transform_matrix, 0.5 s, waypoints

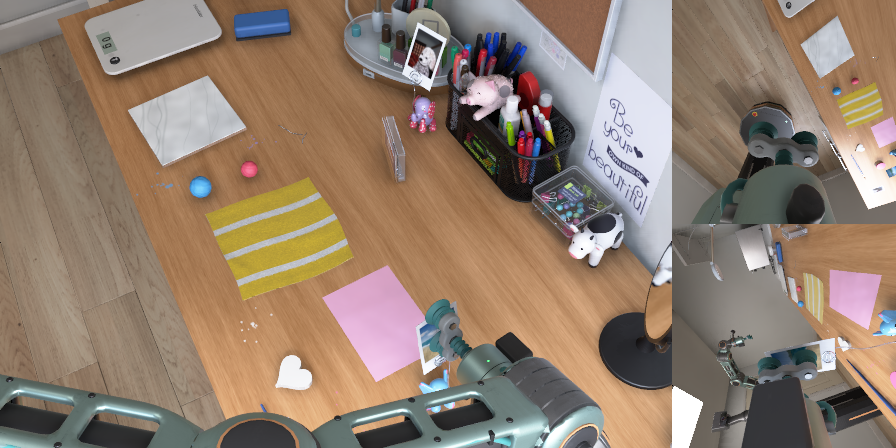R 378 -676 933, 60 79 -15, -9 -12 -99, 0. L 556 -31 1124, 0 0 -100, 0 -100 0, 40. Camera -65 -769 1707, 55 25 -79, 33 -94 -7
right matrix: 0.795 -0.093 0.600 0.378 -0.607 -0.122 0.785 -0.676 0.000 -0.988 -0.154 0.933; gripper: 0.000
left matrix: 1.000 0.000 0.000 0.556 0.000 -1.000 0.001 -0.031 0.000 -0.001 -1.000 1.124; gripper: 0.040

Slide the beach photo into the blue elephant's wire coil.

right matrix: 0.794 -0.093 0.600 0.378 -0.607 -0.121 0.785 -0.676 0.000 -0.988 -0.153 0.933; gripper: 0.040
left matrix: 1.000 0.000 0.000 0.556 0.000 -1.000 0.000 -0.031 0.000 0.000 -1.000 1.124
